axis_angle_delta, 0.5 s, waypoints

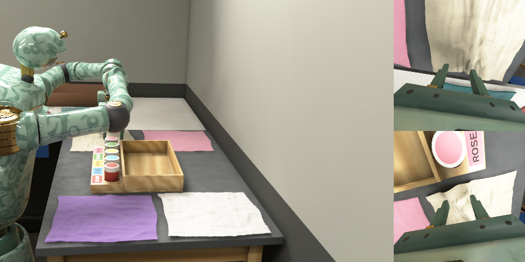R 445 155 53, -3 0 -100, -100 0 3, 50. L 438 345 52, -4 0 -100, -100 1 4, 50. Base. Camera 417 -1481 585, 19 94 -29, 98 -18 6

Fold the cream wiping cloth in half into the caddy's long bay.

right position: 6.1 0.7 -0.9; rotation: 0.66 0.68 0.31 0.1
left position: 5.5 1.1 -0.9; rotation: 0.58 0.81 -0.08 0.1
base: 0.0 0.0 0.0
